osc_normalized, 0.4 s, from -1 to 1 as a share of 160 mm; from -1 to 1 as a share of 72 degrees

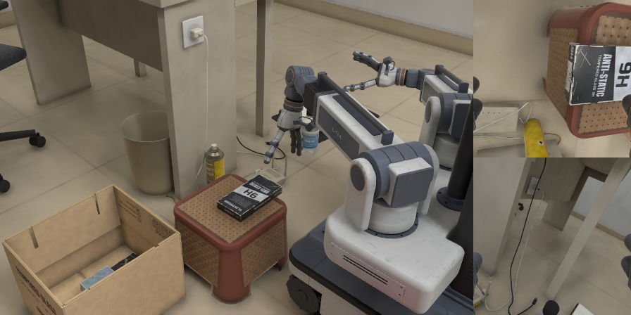R 528 -407 429, 93 38 -5, 36 -83 43, 126, tips 0 -75 146, 12 74 147, -12 74 147. L 476 21 312, -1 26 -97, -3 97 26, 126, tips 0 75 145, 12 -74 147, -12 -74 147. Camera -342 1031 1172, 59 -58 -56, -71 -70 -1

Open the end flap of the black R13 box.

[-0.003, 0.006, 0.010, 0.000, 0.000, 0.000, -1.00, 0.000, 0.000, 0.000, 0.000, 0.000, 0.000, 0.000, 0.000, 0.000, 0.002, 0.004, 0.005, 0.000, 0.000, 0.000, -1.00, 0.000, 0.000, 0.000, 0.000, 0.000, 0.000, 0.000, 0.000, 0.000]
